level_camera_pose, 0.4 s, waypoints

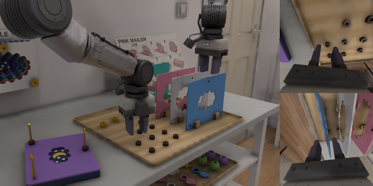R 238 198 922, 0 100 1, -67 0 74, 34. L -9 343 755, 0 100 0, 92 0 38, 32. Base. Camera 400, 0 29 96, 100 0 0
R560550481500600501433500574034 L498586439500600500592500538032 B500500500

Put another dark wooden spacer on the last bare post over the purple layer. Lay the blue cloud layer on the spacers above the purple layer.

R559550481500600500433500574034 L499587439500600500592500538032
